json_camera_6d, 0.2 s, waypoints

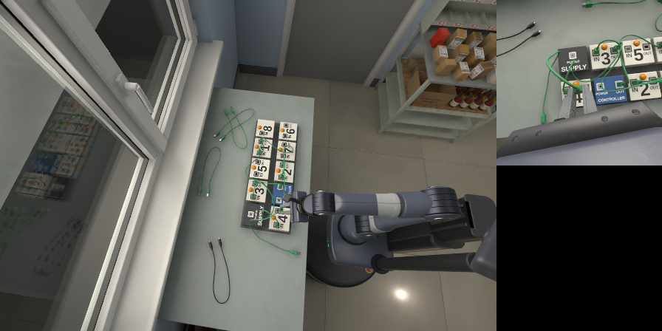R 142 176 988, -45 24 86, -1 -96 27, 15. Base. Camera 1935, -1 -38 -93
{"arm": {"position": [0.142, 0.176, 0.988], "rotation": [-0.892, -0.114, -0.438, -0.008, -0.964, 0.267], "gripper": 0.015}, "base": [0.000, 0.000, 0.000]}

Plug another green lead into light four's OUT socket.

{"arm": {"position": [0.144, 0.182, 1.066], "rotation": [-0.820, -0.293, -0.492, 0.115, -0.926, 0.361], "gripper": 0.000}, "base": [0.000, 0.000, 0.000]}
